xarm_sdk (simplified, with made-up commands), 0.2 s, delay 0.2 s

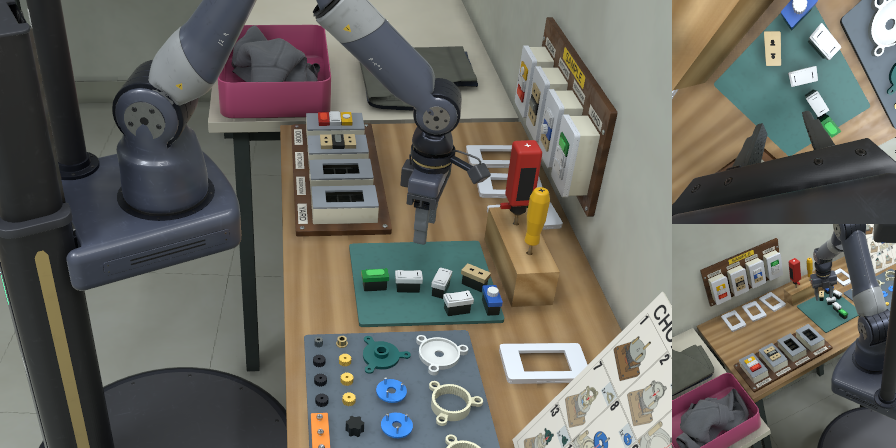R 422 -257 99, 0 1 -100, -72 -69 -1, 54. Base. Camera -271 -1237 943, 38 72 -58, 89 -46 2
arm.set_servo_cartesian([421.6, -256.8, 99.5, -179.7, 0.6, -46.3])
arm.set_gripper_position(415)
base.move(0.0, 0.0, 0.0)

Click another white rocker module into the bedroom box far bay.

arm.set_servo_cartesian([420.0, -323.0, 69.8, -180.1, 0.8, -50.1])
base.move(-0.1, -0.1, 0.0)
